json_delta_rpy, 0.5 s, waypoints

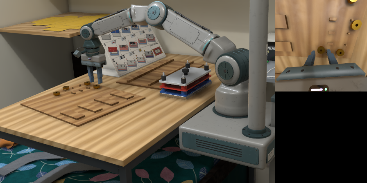R 744 -16 888, -1 -1 -100, 100 -1 -1, 41. Base. Camera -539 1342 1461, 58 -75 -33, -80 -59 -7

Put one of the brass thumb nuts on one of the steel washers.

{"arm": {"position": {"x": 0.6, "y": 0.4, "z": -24.6}, "rotation": {"roll": 0.0, "pitch": -0.1, "yaw": 0.0}}, "base": {"forward": -0.1, "left": -0.1, "turn_left": 0.0}}
